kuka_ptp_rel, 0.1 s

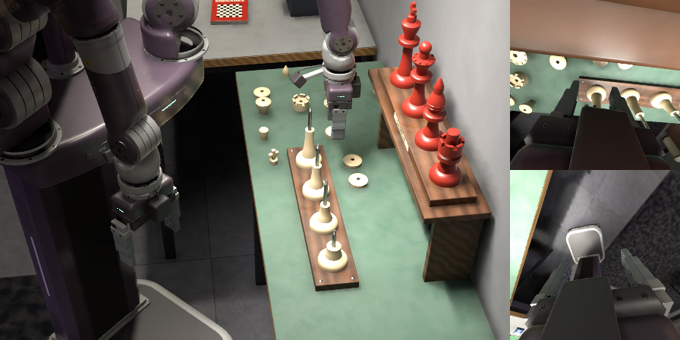R joints -8 15 22 130 0 13 8, 315 -151 202, 0 0 -100, 0 -100 0, 94. L joints 40 28 41 99 4 13 -2, 314 400 109, 1 -1 -100, 67 -74 1, 58. Torso joints 800. Base. Camera 1049 -726 1163, -49 57 -66, 77 64 -2

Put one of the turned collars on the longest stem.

L: PTP_REL {A1 3.94, A2 2.35, A3 -0.15, A4 -1.98, A5 0.12, A6 -0.23, A7 -4.05}
